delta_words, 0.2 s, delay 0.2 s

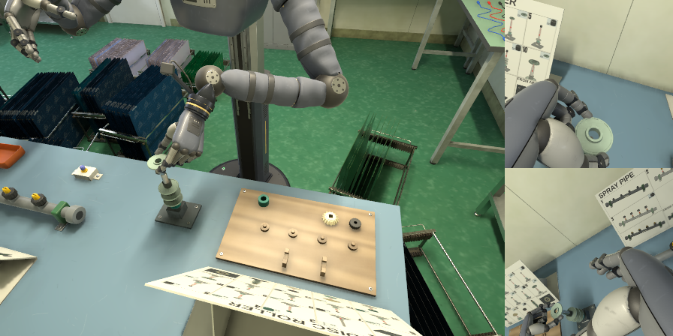R -448 240 649, 78 44 -45, -60 33 -73, 96, tips 15 -12 123, 21 106 124, 4 106 125, -13 107 122, -28 104 102. L -236 474 478, -71 68 -18, -25 0 97, 31, tips 15 -14 124, 15 -74 125, 6 -45 63, -10 -42 56, -22 -41 51. Base. Camera 676, -3 73 69, 100 4 0

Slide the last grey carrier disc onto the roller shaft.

R left 1 L left 1 down 17 near 1 close 15t502481497i502518496m500500500r500499499l501501501 B500500500
